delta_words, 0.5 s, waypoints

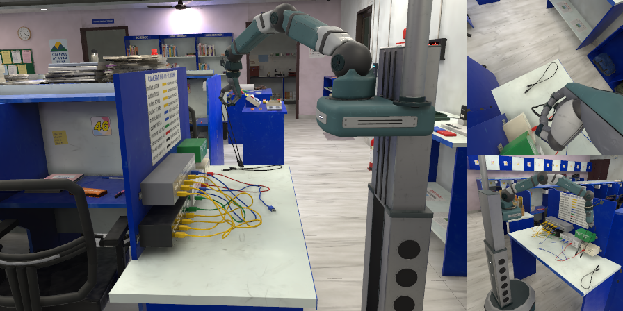R -53 199 1745, -65 76 -4, 72 63 29, 0, tips 18 39 107, 20 52 108, 6 45 63. Base. Camera 546, -1 24 97, 100 3 0

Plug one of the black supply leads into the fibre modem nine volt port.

R left 2 down 1 away 4 cw 1t501507496i500494496m500500500 B500500500
